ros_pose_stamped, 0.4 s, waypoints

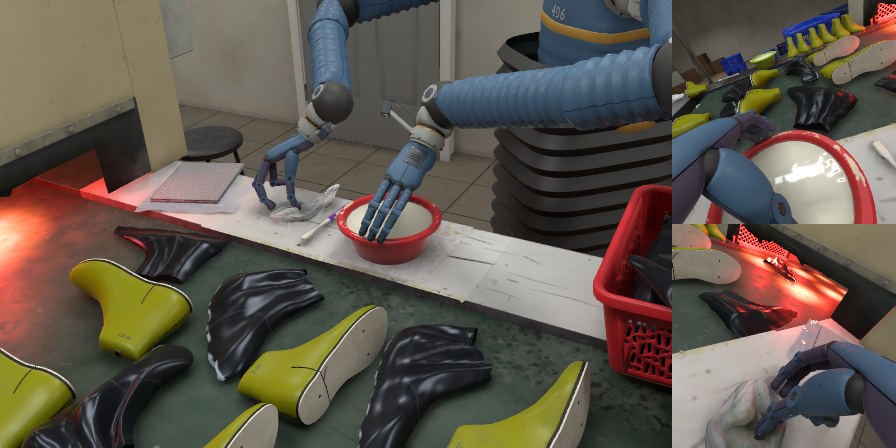R 761 101 777, 14 28 -95, 94 -33 4, 39, tips 14 15 144, 24 69 142, 6 69 142, -9 31 70. L 609 314 828, 36 -18 -91, -53 -85 -5, 116, tips 15 50 122, 23 -135 125, 6 -135 125, -11 -136 120. Camera 889 1418 1452, -15 -86 -49, -97 21 -7
right_pose: {position: {x: 0.7615, y: 0.1009, z: 0.7773}, orientation: {x: -0.804, y: -0.573, z: -0.142, w: 0.074}}
right_gripper: {position: 0.0393}
right_thumb: {thumb_x: 0.0145, thumb_y: 0.0147, thumb_z: 0.1443}
right_index: {index_x: 0.0236, index_y: 0.0687, index_z: 0.1423}
right_middle: {middle_x: 0.0060, middle_y: 0.0692, middle_z: 0.1417}
right_ring: {ring_x: -0.0087, ring_y: 0.0315, ring_z: 0.0704}
left_pose: {position: {x: 0.6088, y: 0.3135, z: 0.8279}, orientation: {x: 0.939, y: -0.274, z: 0.204, w: 0.034}}
left_gripper: {position: 0.1162}
left_thumb: {thumb_x: 0.0149, thumb_y: 0.0496, thumb_z: 0.1217}
left_index: {index_x: 0.0232, index_y: -0.1346, index_z: 0.1249}
left_middle: {middle_x: 0.0058, middle_y: -0.1354, middle_z: 0.1247}
left_ring: {ring_x: -0.0108, ring_y: -0.1357, ring_z: 0.1203}

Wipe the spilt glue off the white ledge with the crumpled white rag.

right_pose: {position: {x: 0.7963, y: 0.1699, z: 0.7751}, orientation: {x: -0.804, y: -0.574, z: -0.141, w: 0.072}}
right_gripper: {position: 0.0401}
right_thumb: {thumb_x: 0.0137, thumb_y: 0.0140, thumb_z: 0.1442}
right_index: {index_x: 0.0238, index_y: 0.0695, index_z: 0.1423}
right_middle: {middle_x: 0.0061, middle_y: 0.0699, middle_z: 0.1418}
right_ring: {ring_x: -0.0087, ring_y: 0.0316, ring_z: 0.0703}
left_pose: {position: {x: 0.6090, y: 0.3153, z: 0.8218}, orientation: {x: 0.939, y: -0.274, z: 0.205, w: 0.032}}
left_thumb: {thumb_x: 0.0121, thumb_y: 0.0458, thumb_z: 0.1255}
left_index: {index_x: 0.0229, index_y: -0.1346, index_z: 0.1248}
left_middle: {middle_x: 0.0059, middle_y: -0.1349, middle_z: 0.1247}
left_ring: {ring_x: -0.0123, ring_y: -0.1326, ring_z: 0.1226}
